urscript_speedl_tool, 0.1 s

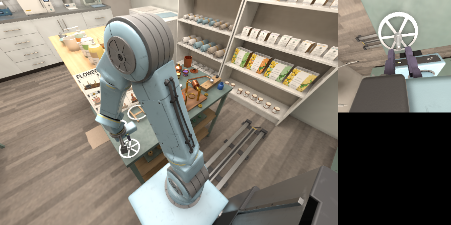R -221 562 304, 0 100 0, 76 0 64, 21. Base. Camera 643, 0 75 66, 100 0 0

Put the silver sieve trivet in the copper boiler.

speedl(in_tool([-0.003, 0.010, 0.079, 0.00, 0.00, 0.00]), a=5)
rq_move(180)
set_base([0.000, 0.000, 0.00])
